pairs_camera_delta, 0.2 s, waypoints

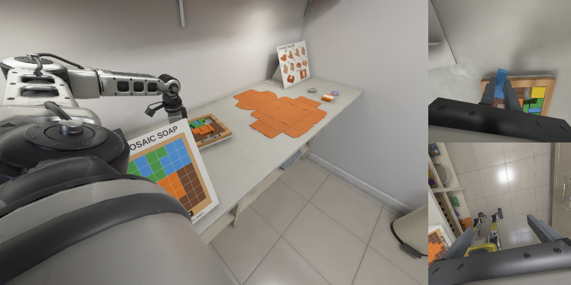R 413 118 26, 0 74 67, 66 50 -56, 110. L -149 -37 653, 1 73 68, -28 -65 71, 18. Base. Head 49 42. Camera 499, 0 -74 -67

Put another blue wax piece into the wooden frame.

R: position x=+0 y=+0 z=+0 | L: position x=+7 y=-26 z=+30 rotation rx=+0.0 ry=-4.2 rz=-3.8 grip=-18 | base forward=+1 left=+0 turn_left=+0.0 | head pan=-0.1 tilt=+0.0
